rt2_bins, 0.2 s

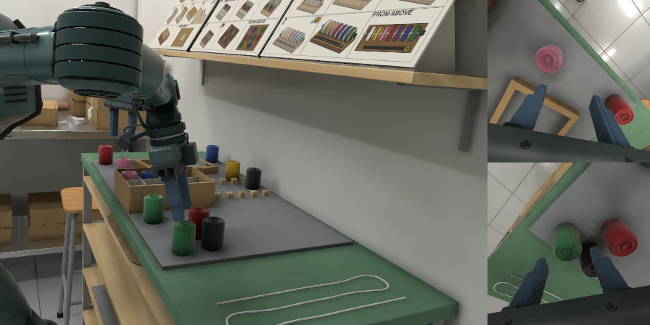R 418 -180 96, 23 -8 -97, 36 93 0, 56. L 338 366 127, -1 1 -100, -65 76 1, 58. Base. Camera 274 -961 369, 30 93 -22, 95 -29 9

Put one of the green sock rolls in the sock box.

0 129 127 119 128 128 128 125 128 128 128 128 128 128 122 128 128 128
